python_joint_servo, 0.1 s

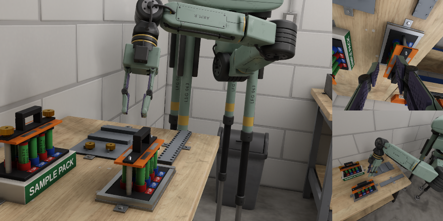R joints -8 109 81 98 98 89 97, 697 -379 955, 47 -13 -87, 16 99 -6, 32. Torso joints 580. Base. Camera 1518 -431 1165, -96 15 -25, 14 99 6
arm.servo_j([-0.134, 1.899, 1.409, 1.708, 1.714, 1.559, 1.691])
arm.gripper.move(0.032)
torso.move(0.580)
base.move(0.000, 0.000, 0.000)

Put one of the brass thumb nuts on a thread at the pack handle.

arm.servo_j([-0.056, 1.870, 1.399, 1.710, 1.593, 1.670, 1.466])
